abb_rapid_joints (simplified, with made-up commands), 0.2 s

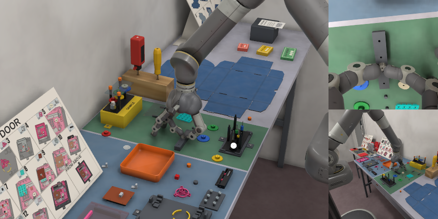R joints 8 38 9 106 -19 41 -1, 593 -8 25, 1 1 -100, 100 -7 1, 3, tips 0 -16 158, 30 95 176, 0 11 160, -30 95 177. Torso joints 732. Base. Camera -36 1360 1002, 39 -77 -50, -89 -46 1
MoveAbsJ [8.2,38.3,8.7,106.4,-19.1,41.1,-1.3], v10, fine, tool0;
g_MoveTo 3.3;
Set_thumb [0.0,-15.8,157.5];
Set_index [30.3,94.7,176.5];
Set_middle [0.0,10.8,159.8];
Set_ring [-30.3,94.8,176.6];
Set_torso [731.8];
Set_base [0.0,0.0,0.0];

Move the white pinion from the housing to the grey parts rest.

MoveAbsJ [8.2,38.5,8.7,106.4,-19.0,40.9,-1.3], v10, fine, tool0;
g_MoveTo 1.9;
Set_thumb [0.0,-16.2,157.4];
Set_index [30.3,94.6,176.5];
Set_middle [0.0,11.4,159.8];
Set_ring [-30.3,94.7,176.7];
Set_base [-0.2,-0.1,0.0];
